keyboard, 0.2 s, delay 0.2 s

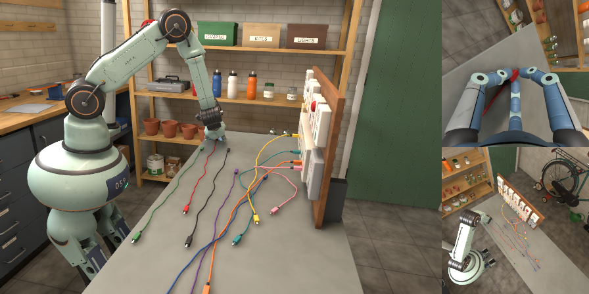R -4 459 1304, 10 62 78, 90 -38 19, 15, tips 0 -15 146, 14 8 147, -14 8 147. Base. Camera 477, 1 36 93, 100 -3 0

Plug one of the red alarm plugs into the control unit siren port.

> x5 thumb 0 -2 0 index -3 -1 0 middle -2 1 0
